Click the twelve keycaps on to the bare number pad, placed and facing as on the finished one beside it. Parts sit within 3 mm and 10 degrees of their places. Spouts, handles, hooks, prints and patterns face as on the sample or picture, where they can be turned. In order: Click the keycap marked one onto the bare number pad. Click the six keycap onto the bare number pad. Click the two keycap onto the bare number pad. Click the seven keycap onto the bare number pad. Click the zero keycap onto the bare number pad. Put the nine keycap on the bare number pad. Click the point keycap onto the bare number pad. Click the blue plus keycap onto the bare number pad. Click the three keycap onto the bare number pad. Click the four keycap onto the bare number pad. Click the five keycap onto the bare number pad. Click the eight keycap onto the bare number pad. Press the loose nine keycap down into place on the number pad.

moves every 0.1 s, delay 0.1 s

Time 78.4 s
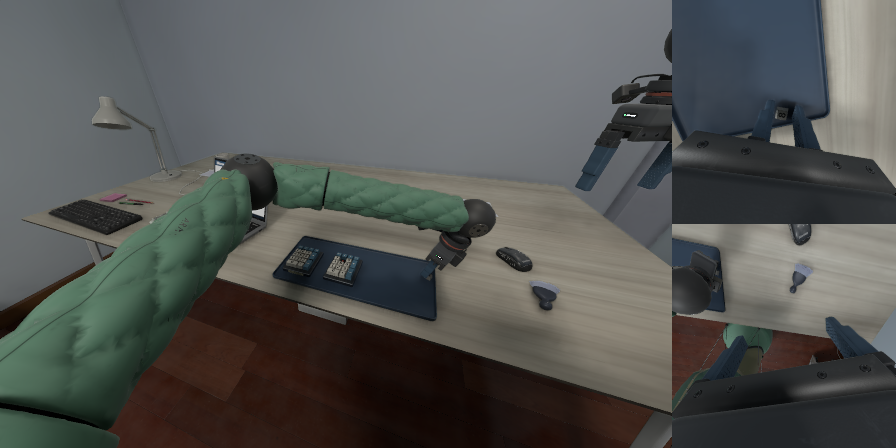C532 R622539344500600500600500506110e681504235 L563617372479596520568500574026e450542361

hold
hold
L499498499500501500500
L498493500500503500500
L495488501500507500500
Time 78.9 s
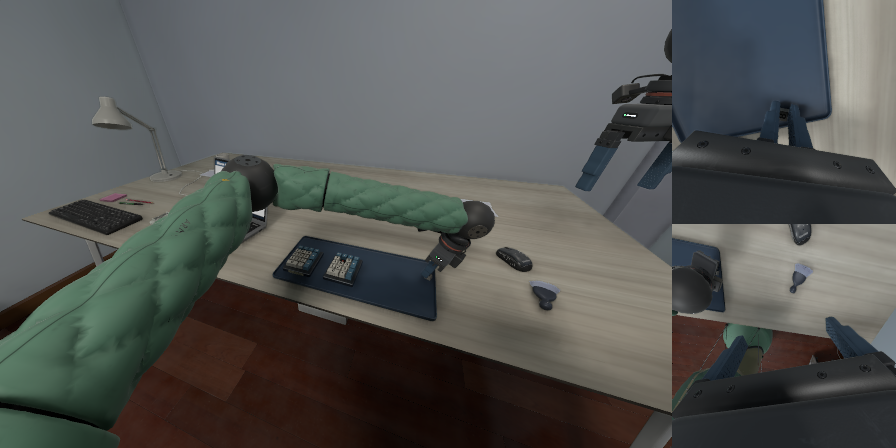C532 R622539344500600500600500506110e681504235 L563618372479596520568500573013e450543361

L486481503500518500500
L476477505500531500500e465487501
L468478507500542499500e452486500
L464482509500549499500e443491498
L463490508500551500500e440503497
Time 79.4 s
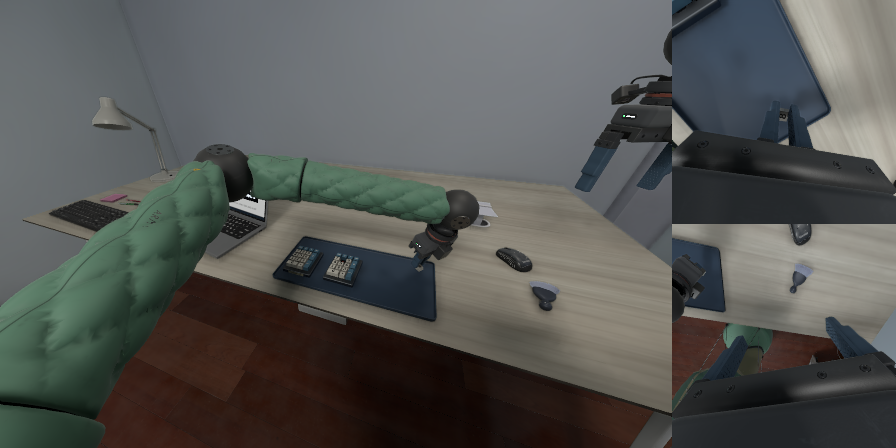C532 R622540344500600500600500506110e681504235 L554610375489596527592499538013e435536361

L464496507500551501500e441508495
L465499507500549501500e445502492
L466500505499546500500e450503490
L468498504500545500500e452508489
L468499504500544500500e456515489
